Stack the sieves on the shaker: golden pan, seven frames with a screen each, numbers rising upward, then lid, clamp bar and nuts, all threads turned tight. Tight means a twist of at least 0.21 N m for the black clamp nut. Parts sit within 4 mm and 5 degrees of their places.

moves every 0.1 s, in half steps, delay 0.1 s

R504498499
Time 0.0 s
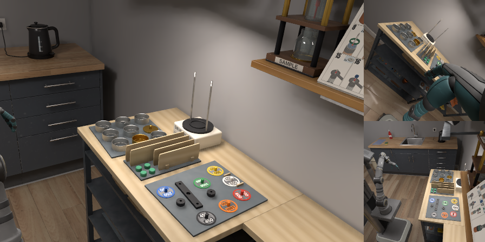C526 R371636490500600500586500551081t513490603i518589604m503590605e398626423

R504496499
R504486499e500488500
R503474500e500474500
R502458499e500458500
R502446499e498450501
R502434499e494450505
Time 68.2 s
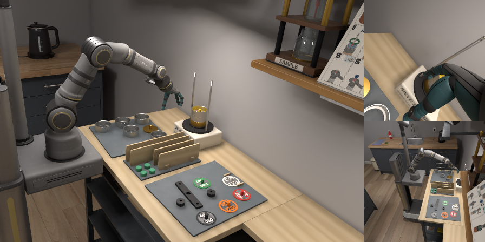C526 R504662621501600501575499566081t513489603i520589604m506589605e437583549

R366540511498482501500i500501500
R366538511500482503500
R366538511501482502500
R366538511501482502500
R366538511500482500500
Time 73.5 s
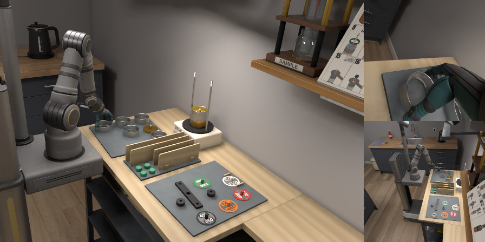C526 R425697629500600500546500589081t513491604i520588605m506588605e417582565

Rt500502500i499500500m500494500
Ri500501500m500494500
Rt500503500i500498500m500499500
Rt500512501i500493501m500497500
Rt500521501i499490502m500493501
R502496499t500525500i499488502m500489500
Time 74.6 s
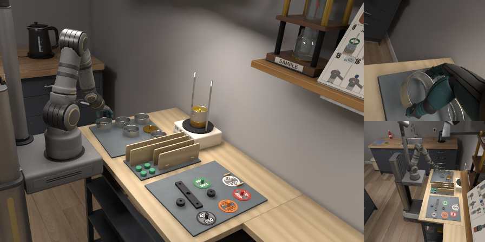C526 R426692629500600500547500588071t513499604i521583605m505582605e415580562

R602440490500514500500
R622446489500516500500
R629450488500516500500
R632452488500516500500
R634450489500516500500
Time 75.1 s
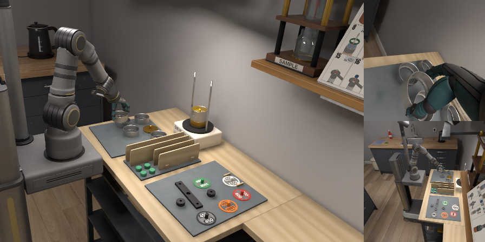C526 R448680627500600500556500583070t512499604i521582605m505582605e415577553

R636450487500516500500
R637450486500516500500
R637452486500518500500
R637452486500518500500
R637452486500518500500
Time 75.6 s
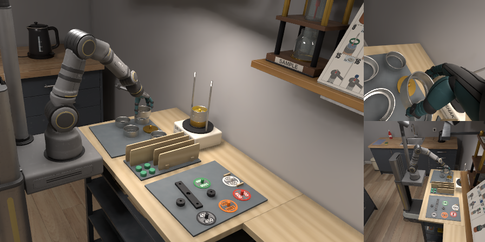C526 R475670624500600500566500576070t512499604i521582605m505582605e424578549

R637452486502516499500t502524500i498488502
R637452486502518499500
R637454486500518497500
R637454486499518498500
R637454489500516500500
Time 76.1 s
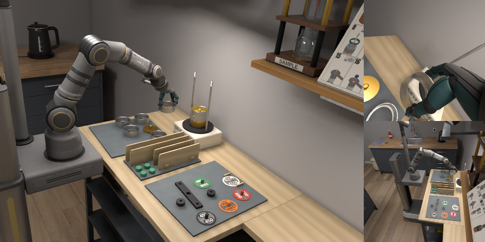C526 R504660622500600500574500567071t513499604i520583605m504582605e436582549

R637456494500516500500
R636460503502516499500
R628468515500514497500
R616480522500512497500
R582500520
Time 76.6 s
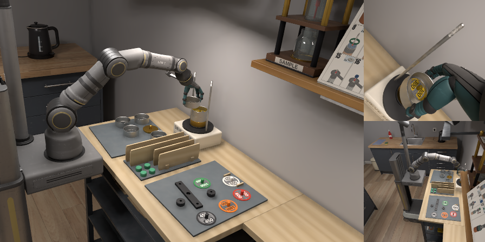C526 R531652622499600500581501558071t513499604i520583605m504582605e451594553

R549516514
R519516507502502499500
R507508502
hold
hold
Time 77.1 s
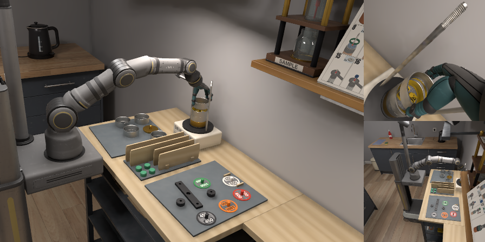C526 R540655624500600500583500556071t513499604i520583605m504582605e458605559

Rt500524499m501489499
hold
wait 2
R497498500
hold
hold
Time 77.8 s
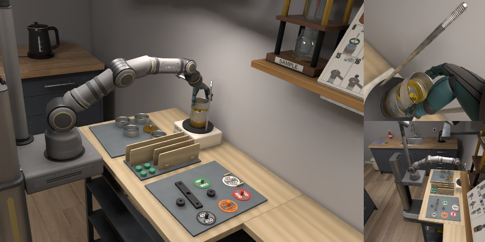C526 R540655624500600500583500556071t513499604i520583605m505582605e458604559

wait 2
R499502496
R499508493
R499514493
R499518496
R500518497
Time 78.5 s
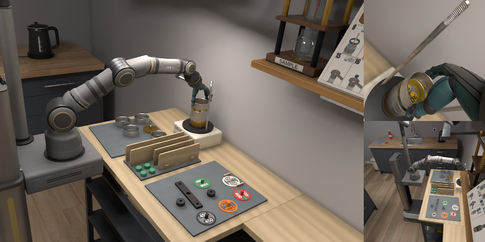C526 R539656624500600500583500556071t513499604i520583605m505582605e458604558

R502516499
hold
hold
hold
hold
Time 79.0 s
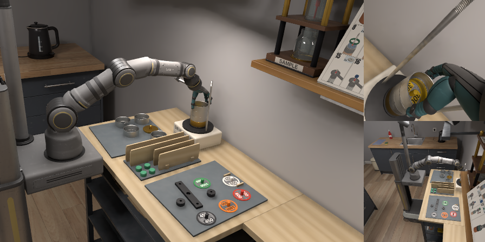C526 R539659624500600500583500556071t513499604i520583605m505582605e458604558

Rt500512501i499494501m501494500
R500496500t499500500i500499500m500499500
Rt500499500i500501500m500501500
Rt500499500i500502500m500502500
Rt500499500m500502500
R502498499t500498500m500503500
R502488499t500492499i500504499m500506500
R500476497t500493499
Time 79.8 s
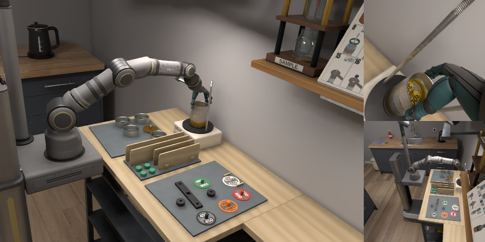C526 R539658624500600500583500556077t512495604i520585605m505585605e458604558

R499464498t500496499m501503500
R499458498
R500468500
hold
hold
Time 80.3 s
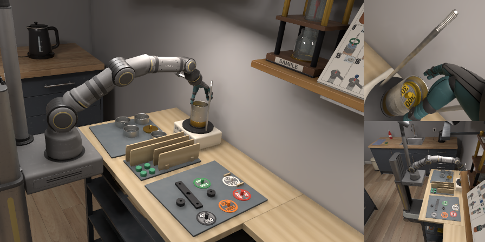C526 R539652624500600500583500556081t512489603i520589604m506590605e457603558

hold
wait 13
R492490488t500507502i500495501m500497500
R481484471t500514502i500489501m500492500
R461486441t500517501i500485501m500488500
R444498412i500488500m500488500
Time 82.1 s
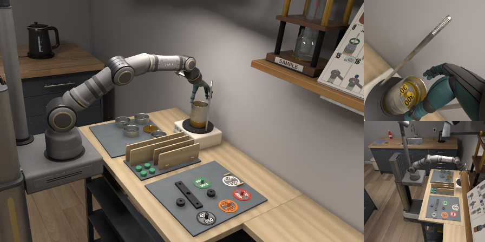C526 R538651622500600500583500556077t512495604i520583605m506586605e456601557

R444512385500502500500t500510500i500488500m500488500
R456524370498504501500t500511500i500488500m500488500
R479534361498508501500t500507500i500495500m500488500
R496538359498510501500t500505500i500495500m500495500
R510540358498512501500t500503500m500495500
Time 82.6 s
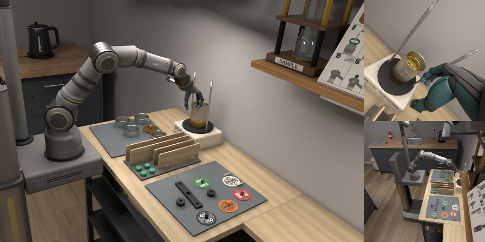C526 R529653600501600500584499554040t512514605i520565605m506567605e445586542

R517540360500512503500m500499500
R520540360500512503500t501509498i499495499m500495499
R520540360500512500500t500502500i500498500m500499500
R520540360500512500500t500499500i500501500m500499500e504510436
R520540360500512500500
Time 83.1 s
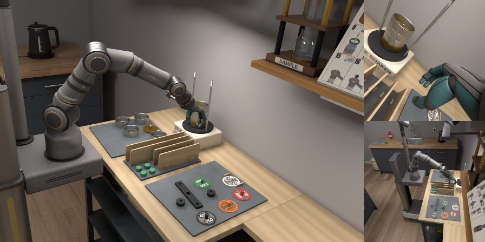C526 R532661571500600500588500547028t513520604i520560605m505561605e442584531

R522540358500512500500i500501500
R520540360498512501500
R520540360498512501500
R520540360500512500500
R520540360500512500500
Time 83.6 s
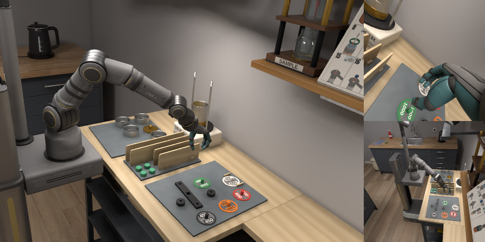C526 R536670542500600500592500539032t512517604i520562605m505562605e444588518

R520540360500514500500
R520540360500514500500
R520540360499512498500
R520542360499512498500
R519542361497512500500
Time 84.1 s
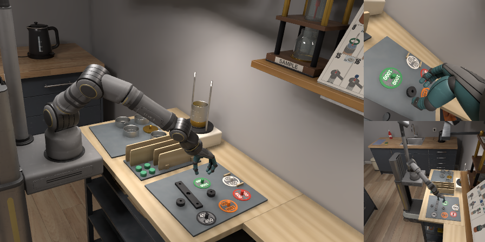C526 R540678512500600501595500531032t512517604i520562605m505562605e446596504

R518546367498512501500
R519550377500512500500
R513552407
R509546443499506498500
R504530473
